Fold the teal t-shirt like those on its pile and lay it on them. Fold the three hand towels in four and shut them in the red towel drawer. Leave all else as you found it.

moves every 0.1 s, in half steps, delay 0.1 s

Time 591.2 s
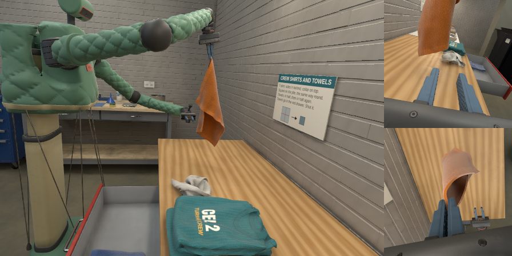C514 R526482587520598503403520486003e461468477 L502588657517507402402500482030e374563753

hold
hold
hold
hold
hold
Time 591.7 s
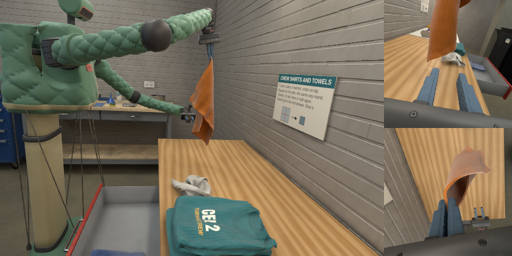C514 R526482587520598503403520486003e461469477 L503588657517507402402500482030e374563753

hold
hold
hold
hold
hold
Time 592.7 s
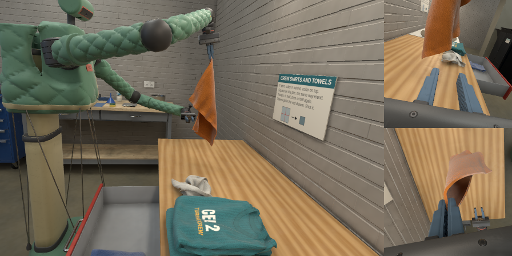C514 R526482587520598503403520486003e461469477 L503588657517507402402500482030e374563753

hold
hold
hold
hold
hold
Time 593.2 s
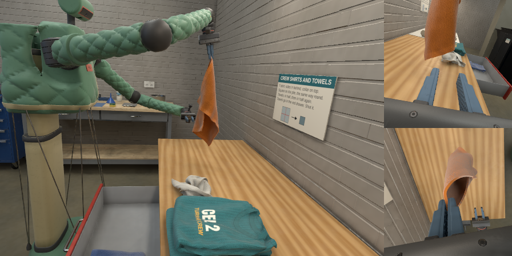C514 R526482587520598503403520486003e461469477 L503588657517507402402500482030e374563753

hold
hold
hold
hold
hold
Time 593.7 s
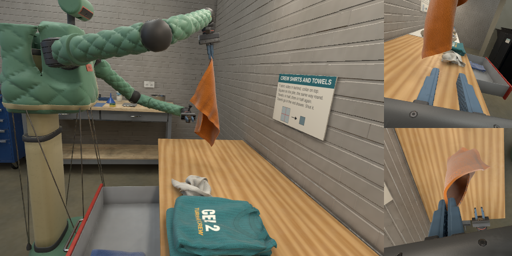C514 R526482587520598503403520486003e461469477 L503588657517507402402500482030e374563753

hold
hold
hold
hold
hold
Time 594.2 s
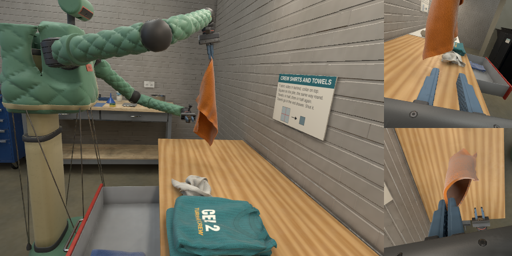C514 R526482587520598503403520486003e461469477 L503588657517507402402500482030e374563753

hold
hold
hold
hold
hold
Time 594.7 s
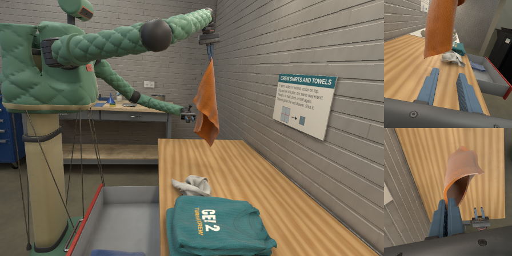C514 R526482587520598503403520486003e461469477 L503588657517507402402500482030e374563753

hold
hold
hold
hold
hold
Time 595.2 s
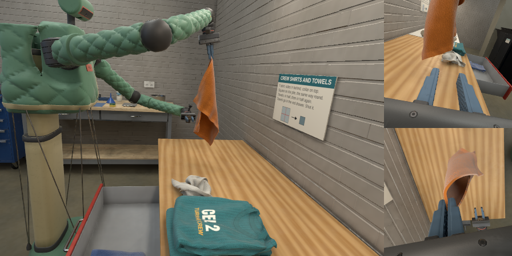C514 R526482587520598503403520486003e461469477 L503588657517507402402500482030e374563753

hold
hold
hold
hold
hold
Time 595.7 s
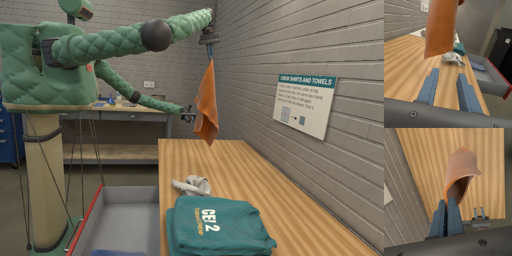C514 R526482587520598503403520486003e461469477 L503588657517507402402500482030e374563753

hold
hold
hold
hold
hold
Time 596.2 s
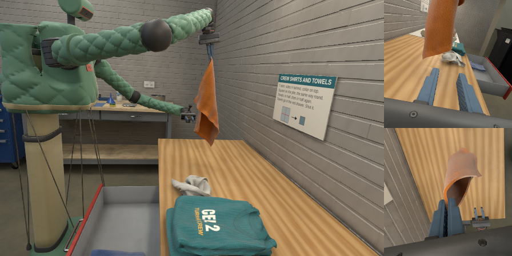C514 R526482587520598503403520486003e461469477 L503588657517507402402500482030e374563753

hold
hold
hold
hold
hold
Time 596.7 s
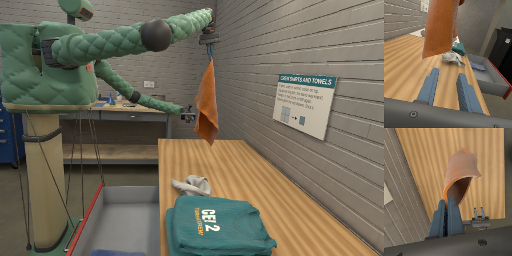C514 R526482587520598503403520486003e461469477 L503588657517507402402500482030e374563753

hold
hold
hold
hold
hold
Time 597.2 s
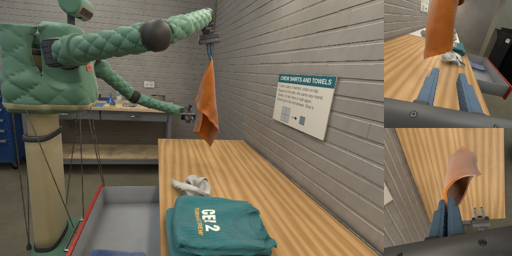C514 R526482587520598503403520486003e461469477 L503588657517507402402500482030e374563753

hold
hold
hold
hold
hold
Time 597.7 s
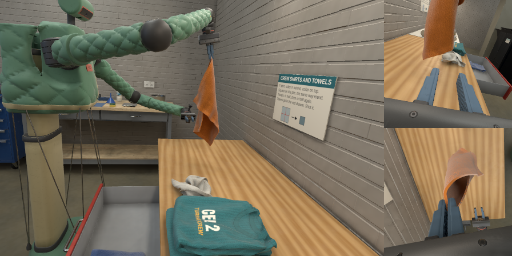C514 R526482587520598503403520486003e461469477 L503588657517507402402500482030e374563753

hold
hold
hold
hold
hold
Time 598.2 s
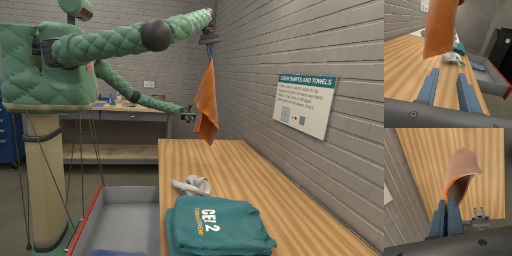C514 R526482587520598503403520486003e461469477 L503588657517507402402500482030e374563753

hold
hold
hold
hold
hold
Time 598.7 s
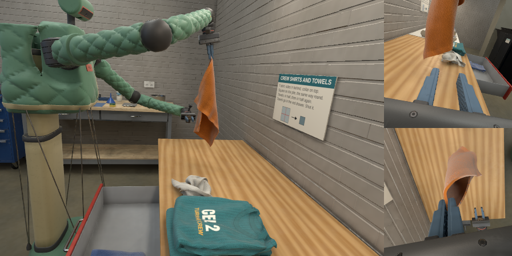C514 R526482587520598503403520486003e461469477 L503588657517507402402500482030e374563753

hold
R498496498504514499500
R498496500506530501500
R496496501508538501500
R496496501508536501500
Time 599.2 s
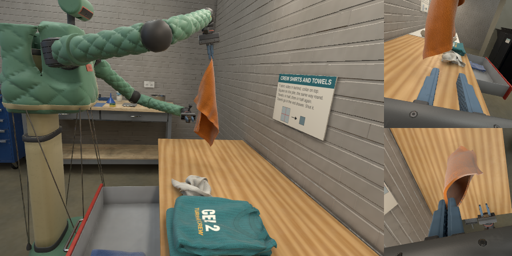C514 R526482587520598503402520499003e461469477 L503588657517507402402500482030e374563753

R496496499508536501500
R496494499509536503500e506500515
R496494499509538503500
R498494500508538501500
R498496500508538501500
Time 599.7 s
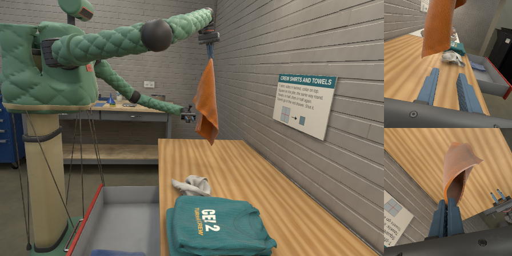C514 R525482588520598503407518533003e461468478 L503588657517507402402500482030e374563753

R498496498508538501500
R496496499508536501500
R496496499506536501500
R496496499506536501500
R496494499508536501500e506502513
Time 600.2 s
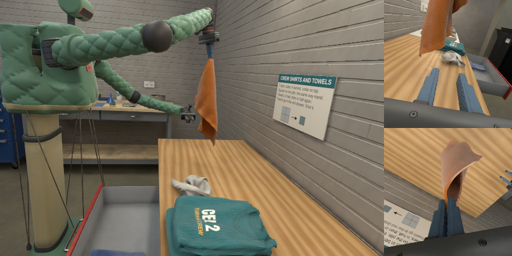C514 R525481589520598503423514562003e462469479 L503588657517507402402500482030e374563753

R496494499508538501500
R498494498509538503500
R498496500509538503500
R498496500506536501500
R496496499506536501500
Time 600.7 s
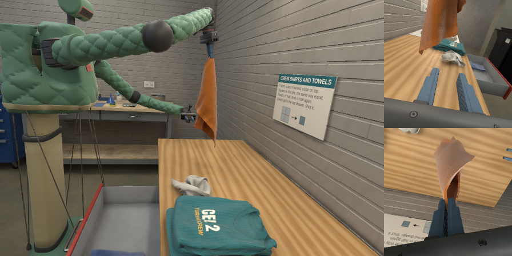C514 R525481589520598503449508585003e462469480 L503588657517507402402500482030e374563753

R496494499506536501500e504496512
R496494499509536503500e502480512
R496494499509536503500e497470507
R496494499508538501500
R498494498508538501500
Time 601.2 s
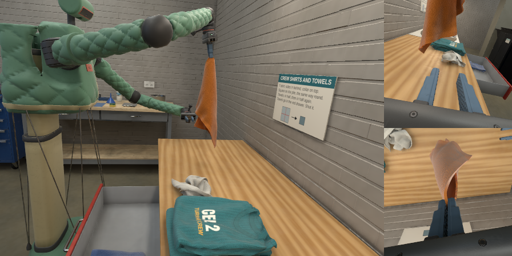C514 R525481590519598503479501598003e461465479 L503588657517507402402500482030e374563753

R498496500506534501500
R498496500506534501500
R498496500506532501500e506500515
R498494498506532501500
R496494499506532501500
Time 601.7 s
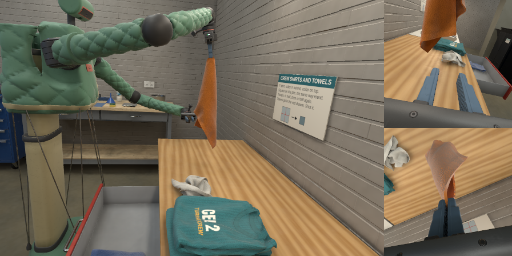C514 R525480591518598503510496599003e461463480 L503588657517507402402500482030e374563753

R496496499506532501500
R496496499506534501500
R498496498506534501500
R498496500506532501500
R496496501507532503500e506500515
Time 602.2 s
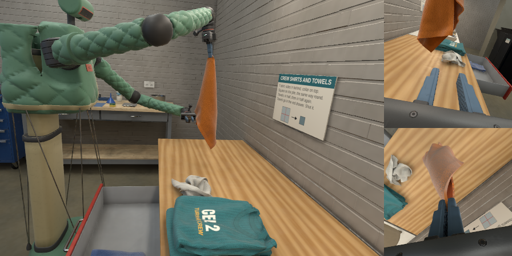C514 R525480591518598502539491592003e461463481 L503588657517507402402500482030e374563753

R496494499507532503500
R496494499506532501500
R496496499506532501500
R496496501506530501500
R498496498504520501500
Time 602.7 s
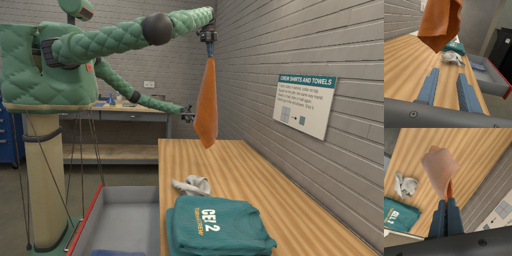C514 R525480592517599503563487576003e461462481 L502588657517507402402500482030e374563753

R498498498500508500500
hold
hold
hold
hold
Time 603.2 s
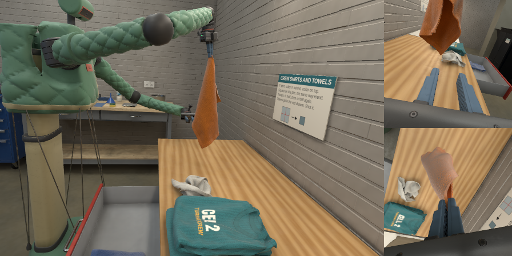C514 R525480592517599502568487572003e462462482 L503588657517507402402500482030e374563753

R497496494
R497496492
hold
hold
hold
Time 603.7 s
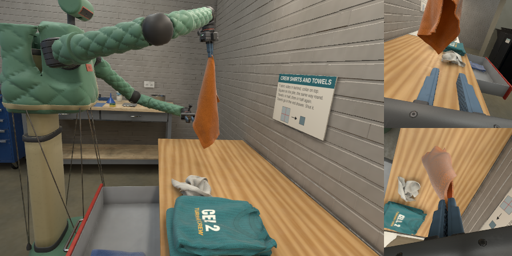C514 R525480591517599502568487572003e461463481 L503588657517507402402500482030e374563753

hold
hold
hold
hold
hold
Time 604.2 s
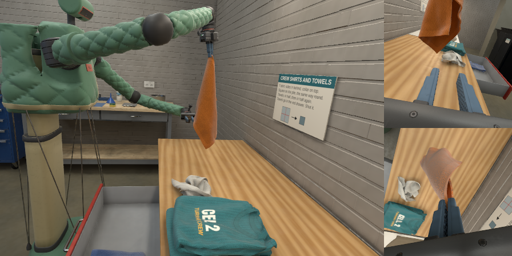C514 R525480591517599502568487572003e462463481 L503588657517507402402500482030e374563753

hold
hold
hold
hold
hold
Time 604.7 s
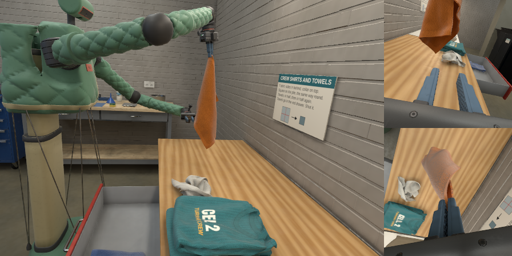C514 R525480591517599502568487572003e462463481 L503588657517507402402500482030e374563753

hold
hold
hold
hold
hold
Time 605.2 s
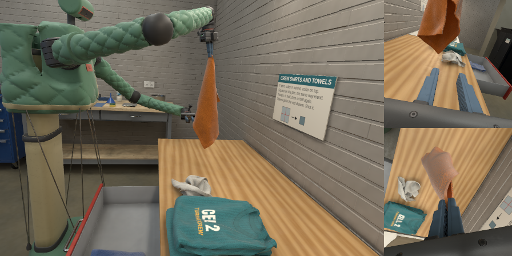C514 R525480591517599502568487572003e462463481 L503588657517507402402500482030e374563753

hold
hold
hold
hold
hold
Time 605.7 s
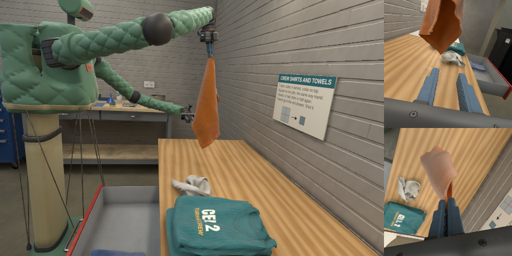C514 R525480591517599502568487572003e462463481 L503588657517507402402500482030e374563753

hold
hold
hold
hold
hold
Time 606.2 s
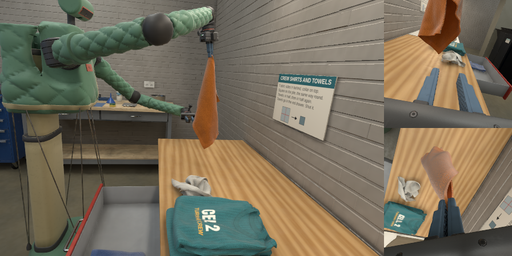C514 R525480591517599502568487572003e462463481 L503588657517507402402500482030e374563753

hold
hold
hold
hold
hold
